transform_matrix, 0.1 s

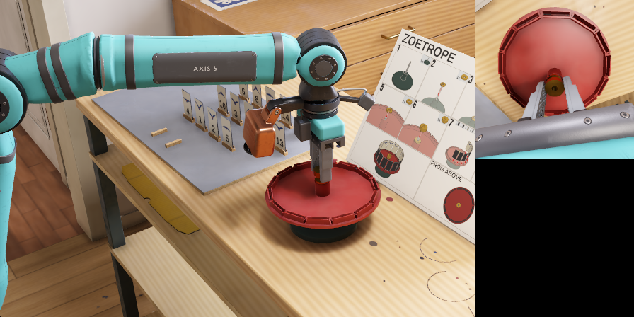R 748 -216 119, -1 0 -100, -9 -100 0, 29. Camera 177 -1332 888, 30 81 -51, 92 -39 -8
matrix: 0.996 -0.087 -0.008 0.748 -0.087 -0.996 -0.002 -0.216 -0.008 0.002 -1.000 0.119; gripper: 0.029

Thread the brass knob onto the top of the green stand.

matrix: 0.996 -0.086 -0.008 0.748 -0.086 -0.996 -0.001 -0.216 -0.008 0.002 -1.000 0.120; gripper: 0.044
